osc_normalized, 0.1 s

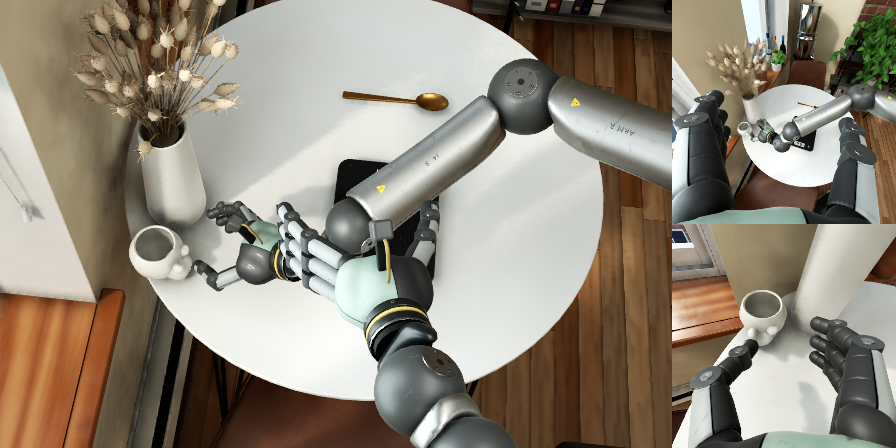R 789 -294 828, 77 -36 -53, -31 -93 17, 60, tips 0 -40 145, 23 38 147, 0 38 147, -23 38 147. L 574 -92 1295, 28 -88 -38, -96 -29 -4, 126, tips 0 76 145, 23 -74 147, 0 -74 147, -23 -74 147. Camera 575 423 2203, 2 -49 -87, -99 -10 3

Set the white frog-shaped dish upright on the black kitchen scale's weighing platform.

[0.031, 0.024, 0.000, 0.002, 0.002, -0.017, -0.27, 0.000, -0.023, 0.000, 0.000, 0.022, 0.000, 0.000, 0.022, 0.000, 0.000, 0.024, 0.000, 0.000, 0.000, 0.000, 0.000, 0.000, 0.000, -1.00, 0.000, 0.000, 0.000, 0.000, 0.000, 0.000, 0.000, 0.000, 0.000, 0.000, 0.000, 0.000]
